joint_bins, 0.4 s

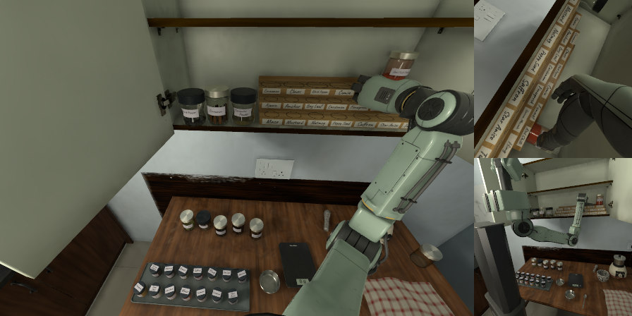R joints 23 60 106 41 -86 -92, 785 -154 845, 93 -33 -17, 34 94 4, 89, tips 20 2 149, 28 110 150, 5 110 150, -16 111 146. Torso joints 796. Base. Head 24 38. Camera 109 35 1029, 72 32 -62, 40 -92 0

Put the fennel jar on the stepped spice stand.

138 95 187 147 109 147 197 128 128 128 128 128 128 128 128 128 128 128 128 128 128 128 128 128 128
